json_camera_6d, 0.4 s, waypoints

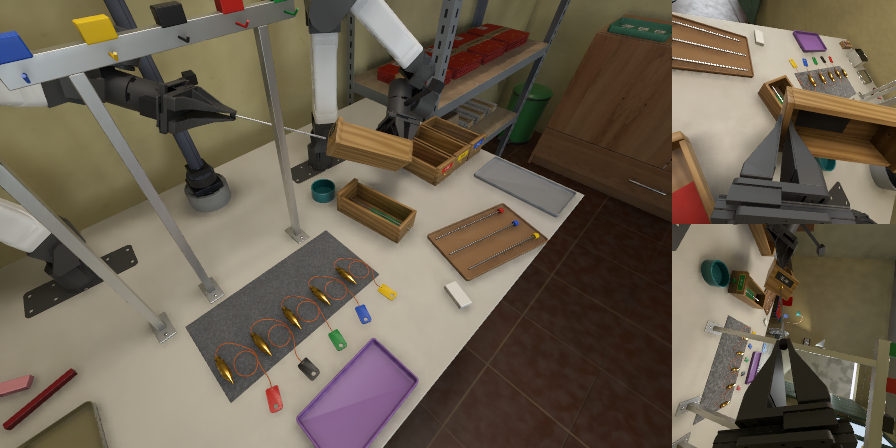R -201 -207 573, 96 27 11, 29 -79 -54, 10. L 151 -164 678, -12 97 -19, -95 -17 -27, 7. Camera 1301, -2 -67 -74
{"right": {"position": [-0.201, -0.207, 0.573], "rotation": [0.057, -0.545, 0.836, 0.289, -0.793, -0.537], "gripper": 0.010}, "left": {"position": [0.151, -0.164, 0.678], "rotation": [0.299, -0.150, -0.942, -0.947, -0.171, -0.274], "gripper": 0.007}}

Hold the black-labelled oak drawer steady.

{"right": {"position": [-0.201, -0.207, 0.573], "rotation": [0.057, -0.546, 0.836, 0.288, -0.793, -0.537], "gripper": 0.006}, "left": {"position": [0.148, -0.164, 0.677], "rotation": [0.298, -0.151, -0.942, -0.947, -0.170, -0.273], "gripper": 0.000}}
